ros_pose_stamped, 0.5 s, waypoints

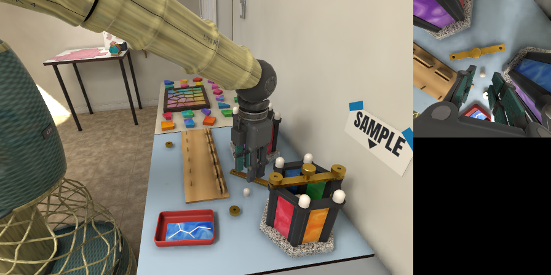R 792 -238 89, 0 0 -100, 40 -92 0, 36. Camera 650 -690 480, 7 84 -53, 99 -11 -5
pose: {position: {x: 0.7920, y: -0.2377, z: 0.0885}, orientation: {x: 0.979, y: 0.203, z: -0.001, w: 0.001}}
gripper: {position: 0.0363}

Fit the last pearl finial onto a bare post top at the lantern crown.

pose: {position: {x: 0.7858, y: -0.2445, z: 0.0332}, orientation: {x: 0.978, y: 0.209, z: -0.003, w: 0.002}}
